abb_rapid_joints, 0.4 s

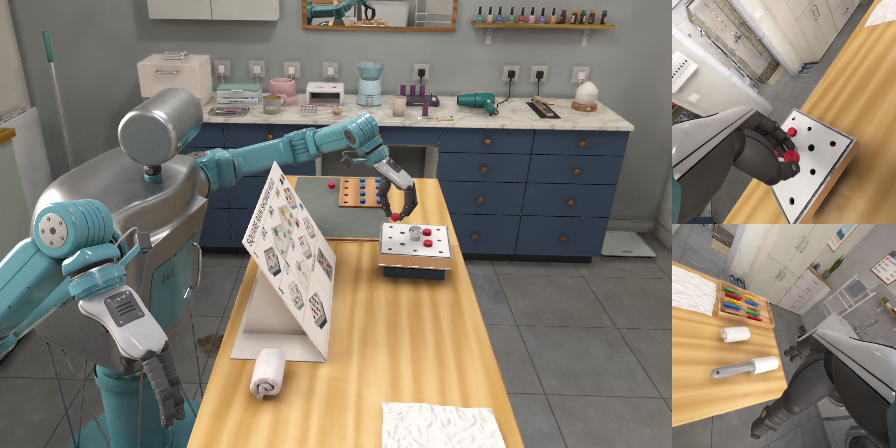R joints 145 84 -82 95 -106 105 -148, 465 -553 1072, 0 0 -100, 87 -50 0, 96, tips 15 -12 123, 21 106 124, 4 106 125. L joints 112 49 -70 94 72 -84 36, 642 263 974, 0 0 -100, -99 11 0, 16, tips 15 -31 124, 24 -61 125, 7 -61 125. Torso joints 135. Base. Camera 836 -1047 1588, -23 87 -44, 97 26 1
T_ROB_R: MoveAbsJ [144.7,84.3,-81.8,95.4,-106.4,104.9,-148.2], vmax, fine, tool0;
T_ROB_R: g_MoveTo 96.0;
T_ROB_R: Set_thumb [15.0,-12.0,123.1];
T_ROB_R: Set_index [21.2,105.6,124.3];
T_ROB_R: Set_middle [4.0,106.3,125.3];
T_ROB_L: MoveAbsJ [112.0,49.5,-69.8,93.9,72.2,-83.8,36.1], vmax, fine, tool0;
T_ROB_L: g_MoveTo 15.6;
T_ROB_L: Set_thumb [15.1,-30.5,124.0];
T_ROB_L: Set_index [23.9,-61.4,125.0];
T_ROB_L: Set_middle [6.7,-60.9,125.0];
Set_torso [135.2];
Set_base [0.0,0.0,0.0];

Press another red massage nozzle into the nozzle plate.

T_ROB_R: MoveAbsJ [144.7,84.3,-81.8,95.2,-106.3,104.9,-148.3], vmax, fine, tool0;
T_ROB_L: MoveAbsJ [109.8,45.3,-72.8,89.6,70.5,-78.1,34.3], vmax, fine, tool0;
T_ROB_L: g_MoveTo 1.1;
T_ROB_L: Set_thumb [15.5,-41.6,121.0];
T_ROB_L: Set_index [23.0,-56.7,124.3];
T_ROB_L: Set_middle [6.1,-55.2,123.2];
